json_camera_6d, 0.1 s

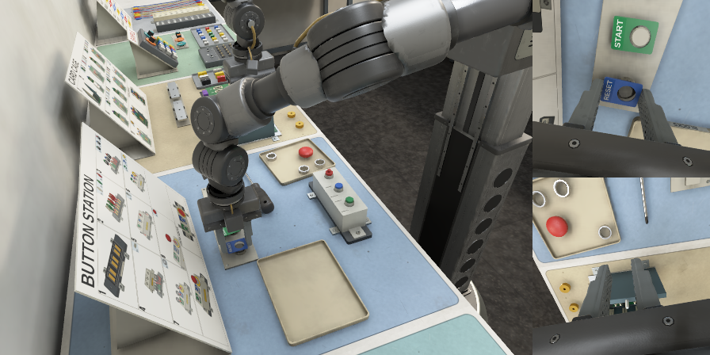R -32 -180 943, 8 77 63, -92 29 -24, 24. L -62 133 780, 8 78 62, 95 -25 19, 41. Base. Camera 617, -8 -78 -62
{"right": {"position": [-0.032, -0.180, 0.943], "rotation": [0.372, 0.563, -0.738, -0.925, 0.291, -0.245], "gripper": 0.024}, "left": {"position": [-0.062, 0.133, 0.780], "rotation": [-0.303, -0.578, 0.758, 0.950, -0.248, 0.191], "gripper": 0.041}, "base": [0.000, 0.000, 0.000]}

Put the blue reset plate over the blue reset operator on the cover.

{"right": {"position": [-0.031, -0.180, 0.943], "rotation": [0.372, 0.564, -0.738, -0.925, 0.290, -0.245], "gripper": 0.024}, "left": {"position": [-0.046, 0.097, 0.763], "rotation": [-0.303, -0.579, 0.757, 0.950, -0.248, 0.190], "gripper": 0.036}, "base": [0.000, 0.000, 0.000]}
